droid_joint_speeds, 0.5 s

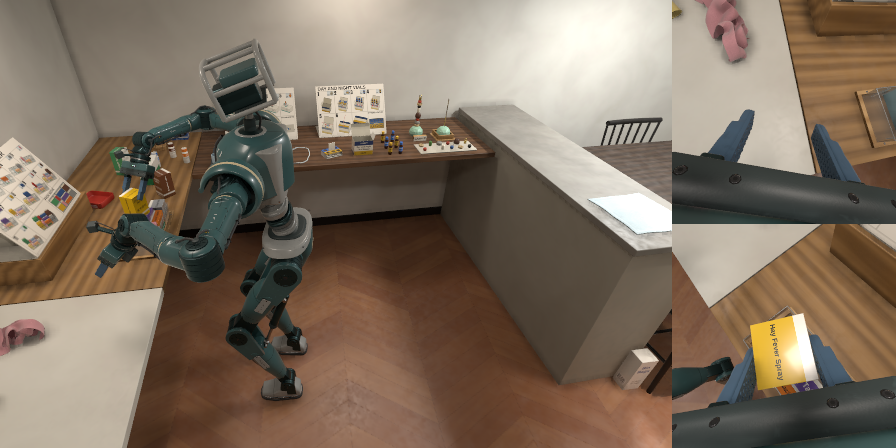R joints 87 36 -87 99 -84 55 -15, 501 -15 1007, 16 59 -79, 97 -26 1, 56. L joints 64 97 -71 135 -118 51 41, 411 349 993, 63 -9 -77, -14 -99 0, 66. Torso joints 401. Base. Camera -283 1212 1776, 2 -81 -58, -100 -3 1

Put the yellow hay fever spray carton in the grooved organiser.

[-0.11, -0.29, 0.08, -0.24, 0.29, 0.22, -0.73, 0.59, 0.00, 0.00, 0.00, 0.00, 0.00, 0.00, 0.00, 0.40, 0.000, 0.000, 0.000, 0.000]
